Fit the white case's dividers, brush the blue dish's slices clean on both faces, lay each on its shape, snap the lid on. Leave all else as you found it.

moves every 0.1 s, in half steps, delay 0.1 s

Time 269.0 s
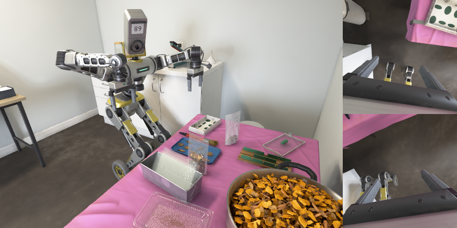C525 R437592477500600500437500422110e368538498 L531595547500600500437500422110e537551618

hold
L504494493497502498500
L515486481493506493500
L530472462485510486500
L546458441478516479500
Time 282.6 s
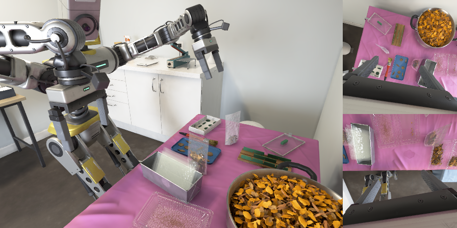C525 R447560353500600500465500406110e375505351 L537546434535591479447500415110e494513512

B502500518
B502500530
R502500501 B503500541
R502500501 L501500503 B504500550
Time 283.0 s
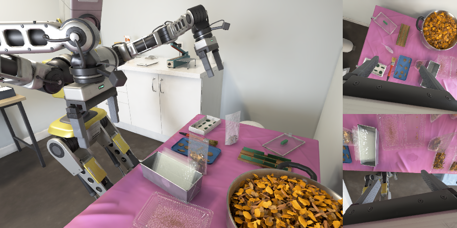C525 R458560358500600500473500404110e386505350 L541545446536591482454501411110e492513520

B505500558
R502500501 L501500503 B506501565
B507501570
L501500503 B507500574
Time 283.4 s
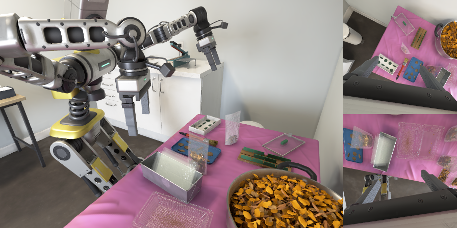C525 R482560372500600500492500400110e413505350 L546545475539591489472500404110e483513538

B506500576
R500500500 B506501577
B506501576
B506500572
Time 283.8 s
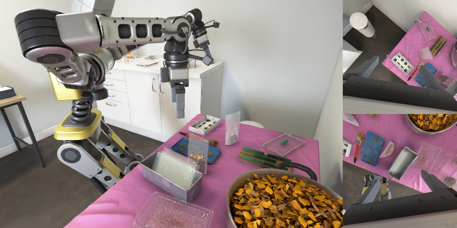C525 R506559395500600500516500401110e444505358 L544546511541591499496500400110e468513556

B506500567
B506500561
B505500554
L501500498 B504500545
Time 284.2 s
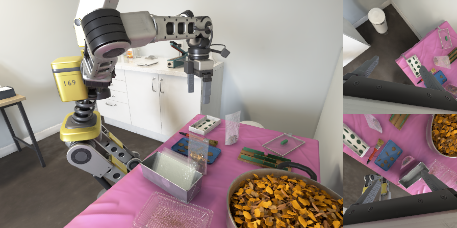C525 R521560417500600500534500406110e468505369 L537546538540591506515500401110e454513568

B503500534
R499500497 B502500523
L501500498 B501500512
R498500496 L501500496 B502500508
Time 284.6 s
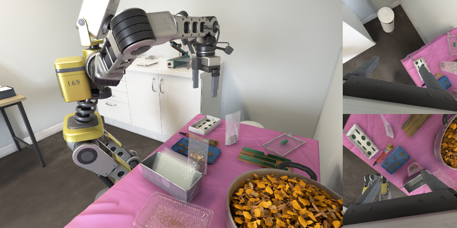C525 R526559427500600500542500409110e477505374 L532546548539591509522500403110e447513572

B506500516
R502500501 L501500503 B513501531
L500502507 B519501547
R501500506 B524501558
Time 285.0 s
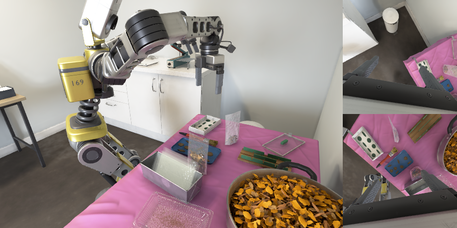C525 R534559440500600500550500413110e490505383 L530545561538591513531501405110e443513578

B526501565
L500500500 B527502566
R501500503 B525502563
B522501555
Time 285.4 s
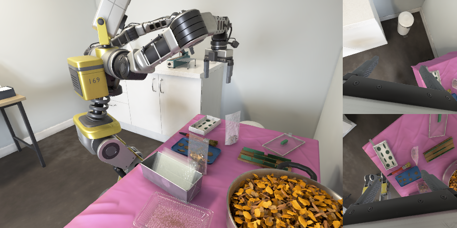C525 R548560473500600500566500425110e516505408 L520546591535591520549500413110e431513590

R499500497 B517501543
B511500527
B504500511
R499500494 L503498495
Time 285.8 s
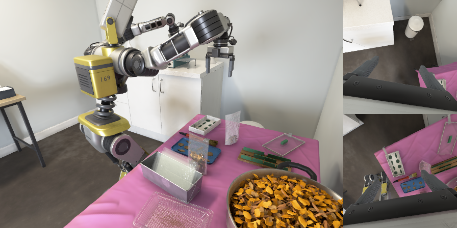C525 R553560489500600500572500431110e526505421 L513546604533591523557500418110e425513594

hold
R500500500 L500500500
hold
hold
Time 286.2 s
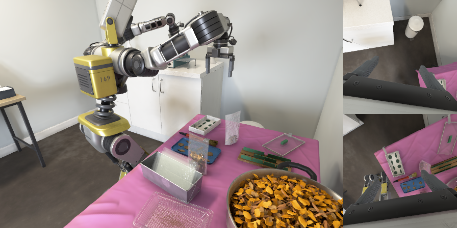C525 R552560488500600500572500431110e526505420 L514546603533591523557500418110e426513594

hold
R504496486500506500460
R510494471500514500460
R520506444500524500460
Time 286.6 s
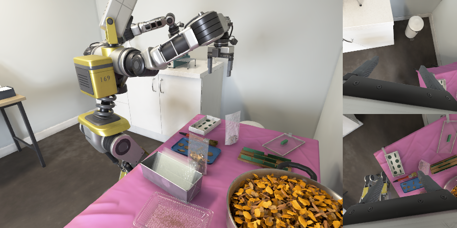C525 R553559485500600500569500427070e525507418 L514546603533591523557500418110e426513594

R528520425500530500460
R522524438500524500463
R514518461498516499500
R510514471498512499500e504560483
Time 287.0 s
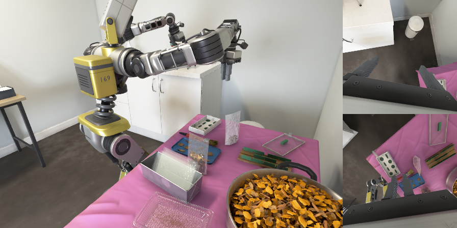C525 R558563472500600500555500416016e525521409 L514546603533591523557500418110e426513594

R510514471500512500500e503556488
R511516472500512500500e496534488
R510514473498512499500
R514522461497516501500
